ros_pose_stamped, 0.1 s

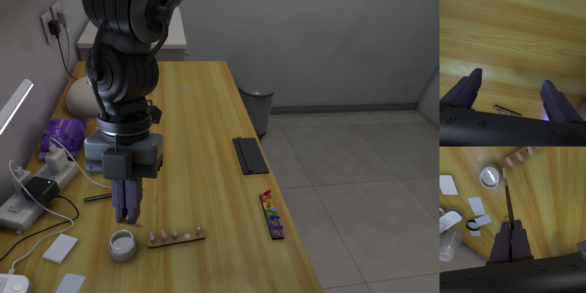R 579 -94 171, 6 30 -95, -98 20 0, 7. L 434 167 116, 12 0 -99, 0 100 0, 94. Base. Camera 512 207 540, -16 -76 -63, -99 16 7
right_pose: {position: {x: 0.5792, y: -0.0941, z: 0.1711}, orientation: {x: -0.625, y: 0.765, z: 0.097, w: 0.119}}
right_gripper: {position: 0.0072}
left_pose: {position: {x: 0.4343, y: 0.1669, z: 0.1156}, orientation: {x: 0.000, y: 0.998, z: 0.001, w: 0.060}}
left_gripper: {position: 0.0940}
base: {forward: 0.0000, left: 0.0000, turn_left: 0.000}

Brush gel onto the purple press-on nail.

right_pose: {position: {x: 0.5437, y: -0.1052, z: 0.1673}, orientation: {x: -0.541, y: 0.832, z: 0.066, w: 0.103}}
right_gripper: {position: 0.0074}
left_pose: {position: {x: 0.4342, y: 0.1673, z: 0.1158}, orientation: {x: 0.000, y: 0.998, z: 0.001, w: 0.060}}
base: {forward: 0.0000, left: 0.0001, turn_left: 0.000}
